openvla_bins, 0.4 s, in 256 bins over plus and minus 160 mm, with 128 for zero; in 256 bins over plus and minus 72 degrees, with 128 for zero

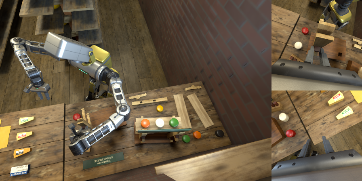R -668 56 972, -7 78 62, -100 -8 -1, 38. L -324 239 834, -22 -14 97, 95 -27 17, 19. Base. Camera 1119, 4 -43 -90

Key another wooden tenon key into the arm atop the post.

128 128 128 128 128 128 88 128 132 135 128 128 128 0 128 128 128
